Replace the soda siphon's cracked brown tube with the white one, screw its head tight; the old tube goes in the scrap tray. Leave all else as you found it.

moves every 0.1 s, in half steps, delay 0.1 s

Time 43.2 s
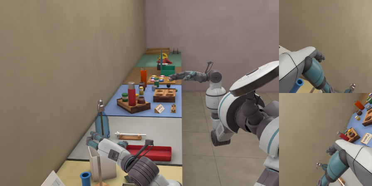C518 R560615680417504444445512582119t521486652i530630654m506630655e636724676 L467629495481519596593535511119t521513652i530370654m506370654e578714437

hold
R500496500 L500496500
R502488499e517486502 L500486500e502484495
R503476501e526474502 L502472499e505470493
R503462501e528462501 L504456500e505454493
R503452501e524452505 L503450501e504448495
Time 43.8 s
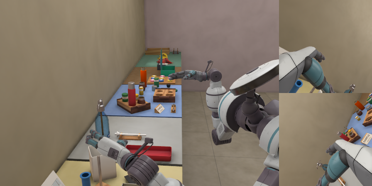C518 R560611680417504444445512582119t521486652i530630654m506630655e640719676 L467625495481519596593535511119t521513652i530370654m506370654e578709436

R500444500e520444512 L501442502e502442495
R500442500e517442514 L498444501e499442494
R500444500e511446512 L500446500e500444496
R500450500e510452506 L500450500e503448496
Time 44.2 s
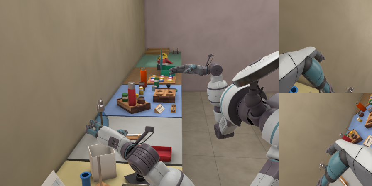C518 R561600680417504444444512582119t521486652i530630654m506630655e643708679 L467613495481519596593535511119t521513652i530370654m506370654e578697435

R500454500499500503500e508456502 L500452500499500503500e503450498
R500458500e507460501 L500458500e503454498
R500458500e505458504 L500458500e502456499
R500458500e503458505 L500458500e502456499
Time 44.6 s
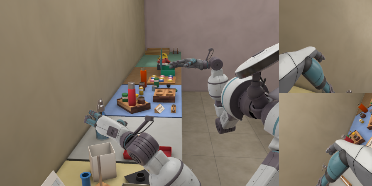C518 R561591680417503444444512582119t521486652i530630654m506630655e645699680 L467604495481519596593536511119t521513652i530370654m506370654e579688435

R500460500e504458503 L500458500e503456501
R500460500e504458503 L500458500e504454500
R500458500e504456503 L500456500e504452500
R500458500e503458501 L500460500e506452499
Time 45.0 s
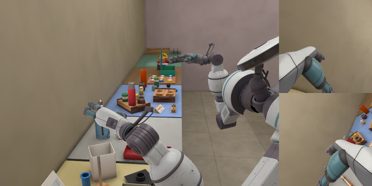C518 R561582680417502444444512582119t521486652i530630654m506630655e645691681 L467595495481519596592536511119t521513652i530370654m506370654e579678435

R500456500e504454503 L500458500e507452501
R500456500e504454503 L500458500e505450502
R500456500e505454502 L500458500e506450503
R500464500e507460496 L499468498e511454503
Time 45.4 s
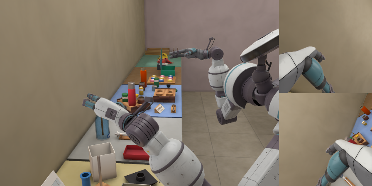C518 R561574680417502444444512582119t521486652i530630654m506630655e646682681 L467587495481519596593536511119t521513652i530370654m506370654e581669435

R499476498501500497500e509468488 L497478499501500497500e516460505
R497490499e509482491 L497496499
Re507492496 L497504499
hold
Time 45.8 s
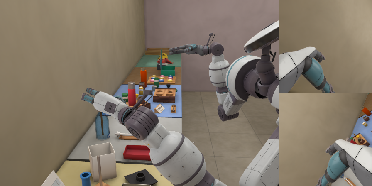C518 R560570680417504444444512582119t521486652i530630654m506630655e648677679 L467583495481519596593535511119t521513652i530370654m506370654e583664436

hold
hold
hold
hold
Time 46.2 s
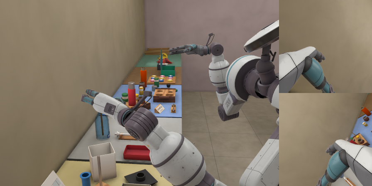C518 R560570680417504444444512582119t521486652i530630654m506630655e648677679 L466584495482519596593535511119t521514652i530370654m506370654e583664436

B500498498
B500495494
B501491490
B501487485
B502483481
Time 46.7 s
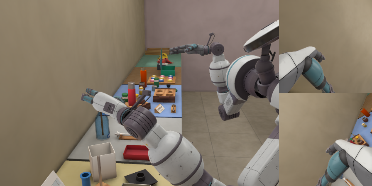C518 R562569684416504445446512583119t521486652i530630654m506630655e650677683 L465584500483519597593535509119t521514652i530370654m506370654e579663441

B502480477
B502477474
B501474471
B502471467
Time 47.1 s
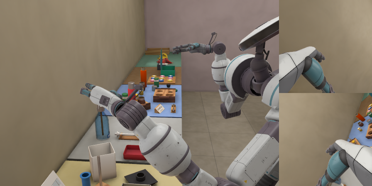C518 R569569699413504451452512587119t521486652i530630654m506630655e658677692 L460584522490519598594535503119t521514652i530370654m506370654e570663456

B502468464
B502465461
B502463459
B502462457
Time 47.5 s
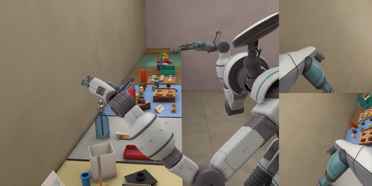C518 R582569721408504460461512591119t521486652i530630654m506630655e670677706 L455584556500519598593535493119t521514652i530370654m506370654e557663480

B502461456
B502459454
R500500500 B502458453
B502458452
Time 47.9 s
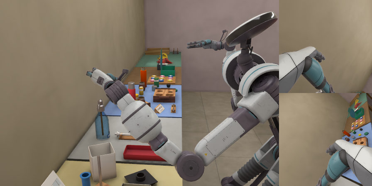C518 R601569746404504472472512595119t521486652i530630654m506630655e687677720 L455584598512519597592535482119t521514652i530370654m506370654e546663511

B502458453
B503458453
B503458453
B502459453
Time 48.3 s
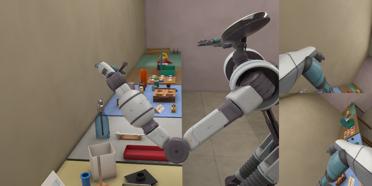C518 R624570770401504485485512598119t521486652i530630654m506630655e705677733 L460583643525519595589535470119t521514652i530370654m506370654e538663544

B502460455
B502462457
B502464459
B502466462
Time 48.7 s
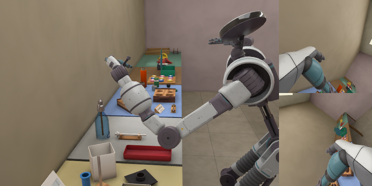C518 R649570789400504497498512599119t521486652i530630654m506630655e724677742 L470584684537519591584535459119t521514652i530370654m506370654e535663575

B502468465
B502471467
B502474470
B502477474
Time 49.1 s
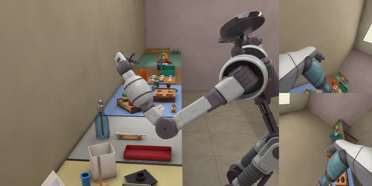C518 R669570802400504507507512599119t521486652i530630654m506630655e739677747 L481584715545519587580535451119t521513652i530370654m506370654e536663599

B501480478
B501483481
B501487485
B501491490
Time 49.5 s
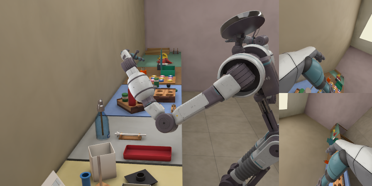C518 R683570809401504513513512598119t521486652i530630654m506630655e749677750 L490584733551519584576535446119t521514652i530370654m506370654e537663613

B500495494
hold
hold
hold
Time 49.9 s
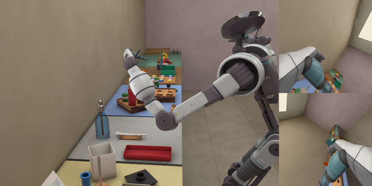C518 R686570810401504515515512598119t521486652i530630654m506630655e750677750 L492584738552519583576535445119t521514652i530370654m506370654e537663615

hold
hold
hold
E511500
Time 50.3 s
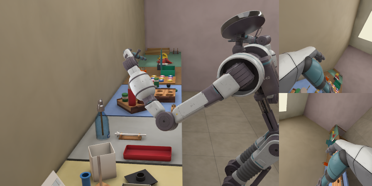C518 R686570810401504515515512598119t521486652i530630654m506630655e750677750 L492584738552519583576535445119t521514652i530370654m506370654e537663615

E535501
E567503
E601504
E630506
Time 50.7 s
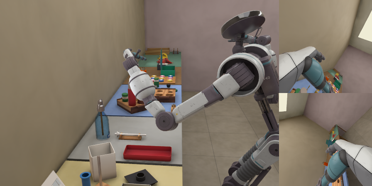C518 R686569810401504515515512598119t521486652i530630654m506630655e750677750 L492583738552519583576535445119t521514652i530370654m506370654e537663615

E651506
E662507
E661506
E649506
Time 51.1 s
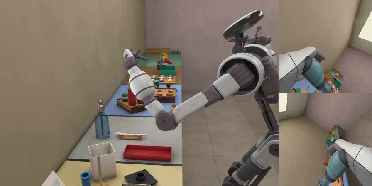C518 R686569810401504515515512598119t521486652i530630654m506630655e750677750 L492583738552519583576535445119t521514652i530370654m506370654e537663615

E626505
E594504
E557502
hold
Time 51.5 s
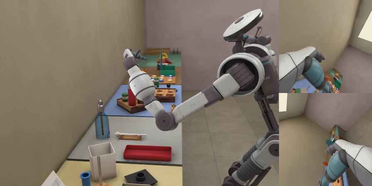C518 R686569810401504515515512598119t521486652i530630654m506630655e750677750 L492583738552519583576535445119t521514652i530370654m506370654e537663615

hold
hold
hold
hold
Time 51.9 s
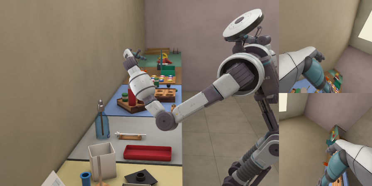C518 R686569810401504515515512598119t521486652i530630654m506630655e750677750 L492583738552519583576535445119t521514652i530370654m506370654e537663615

hold
R497500510500498500500 L498502498t500499500i500501500m500502500
R493502520500496500500 L498502496498498500500t500495501i500505501m500505500
R476510526502492500500 L494506494494494500500t500492501i500508501m500508500
R460518529502490498500 L493508491490492499500t500490501i500510501m500510500
R438530528502488498500 L491510487488490497500t500490500i500510500m500511500
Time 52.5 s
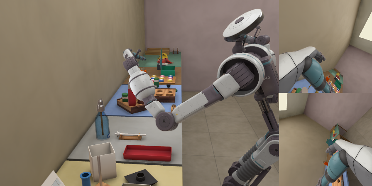C518 R683571814401504511511511599119t521486652i530630654m506630655e749677751 L491584737550521584577534446110t522507653i530378655m506376654e537663613

R420536520502486498500 L489512485486488497500t500489500i500510500m500511500
R405544515502486498500 L485516481484486497500t500489500i500510500m500511500
R397546513502486498500 L483518479482486497500t500495500i500501500m500501500
R387552510502484498500 L483518479480486497500t500483500i500509500m500505500
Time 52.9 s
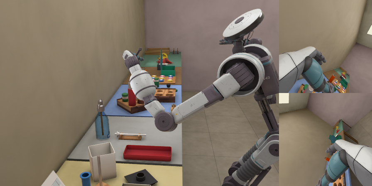C518 R667578817400505501502510600119t521486652i530630654m506630655e745680751 L488587734543528586582527450084t522494653i530390655m506390654e535661607

R381558506502484498500 L483518479480484497500t500498500i500501500m500502500
R370562499504486500500 L485518479480484497500t500499500i500503500m500505500
R362564492504486500500 L485518479480484497500i500501500m500503500
R353568482502486498500 L485516479480484499500
